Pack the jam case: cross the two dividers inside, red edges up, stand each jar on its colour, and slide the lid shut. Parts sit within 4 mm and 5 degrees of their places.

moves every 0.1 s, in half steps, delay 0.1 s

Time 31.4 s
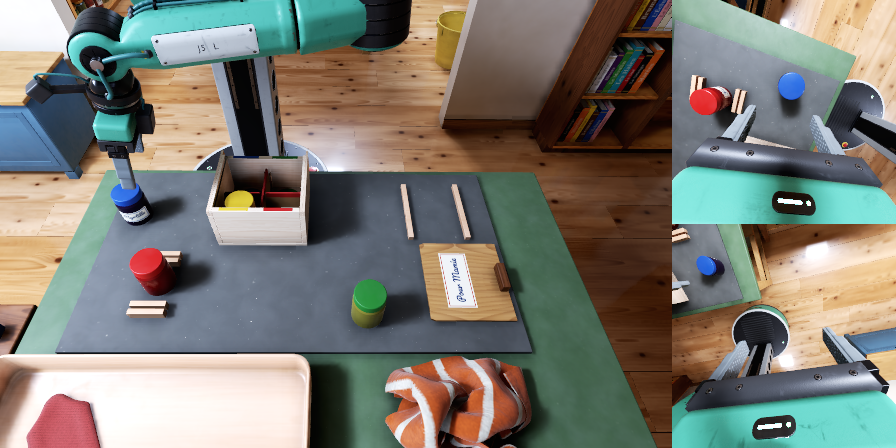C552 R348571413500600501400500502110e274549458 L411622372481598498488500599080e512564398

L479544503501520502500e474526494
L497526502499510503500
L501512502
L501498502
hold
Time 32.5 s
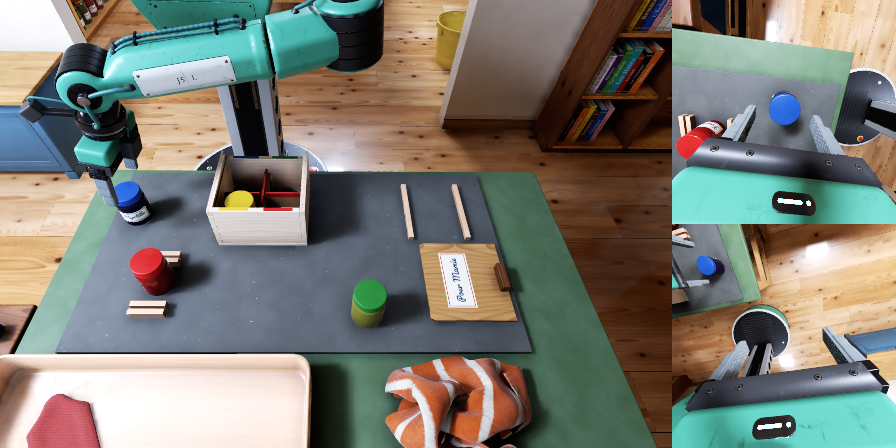C552 R348570413500600501400500502110e274548458 L404632373480598501505500600080e505570396

L502534503
L504526503500500500460
L501512502500500500460
L501504502500500500460
L501500502500500500460
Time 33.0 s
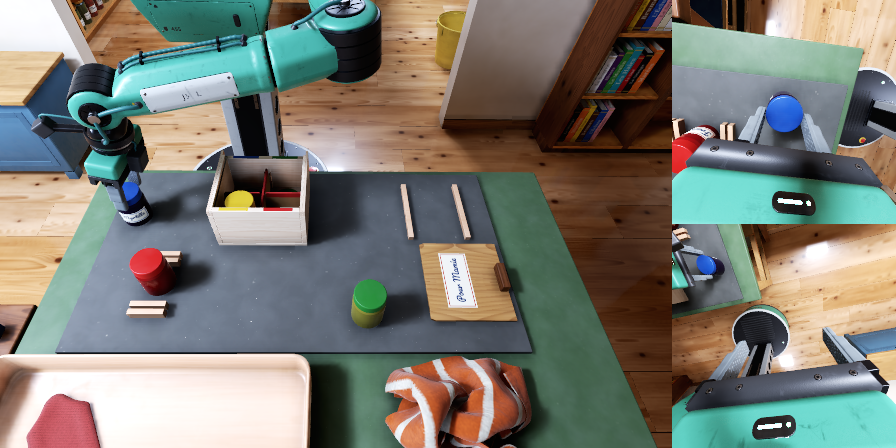C552 R348570413500600501400500502110e274548458 L404639373480598501505500600053e504575396

L501500502500500500490
L501500502500500500490
L501500502500500500490
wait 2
L501484502
L503464501
L506436503500506500500e505462502
L520418507500512500500e514456504
L548416512498524501500e544466510
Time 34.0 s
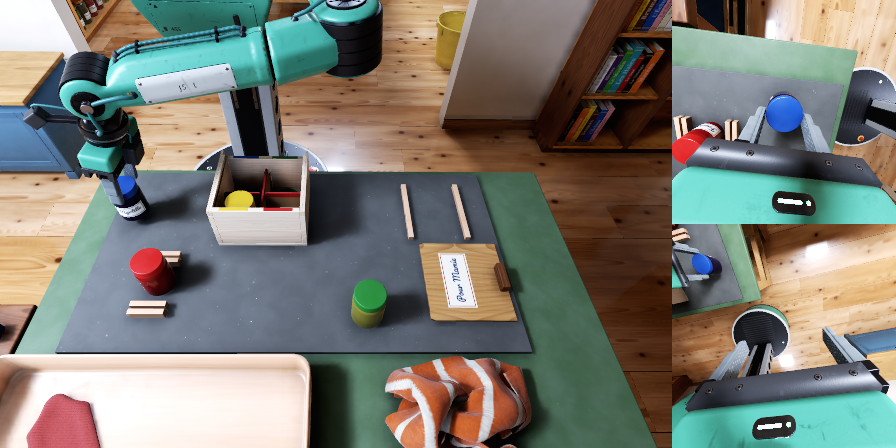C552 R348571413500600501400500502110e274548458 L404632373480598502507499600053e505571396

L579424515498536501500e569474517
L600436520500542500500e582478523
L608450522502544499500e587490529
L608454522500544500500e588494534
L612460524500544500500e589492540
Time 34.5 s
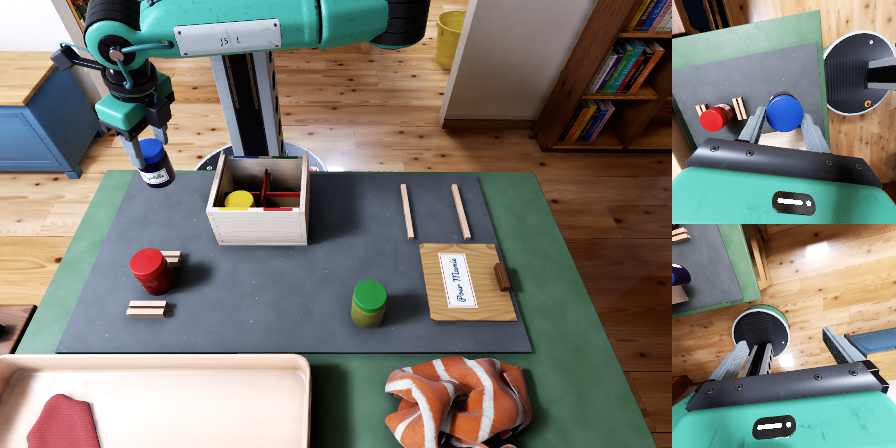C552 R348571413500600501400500502110e274548458 L421615376481598507533500594053e523563401

L614466523500542500500
L611474523500540500500
L593492519500534500500
L570508514502528499500
L542516509501518497500
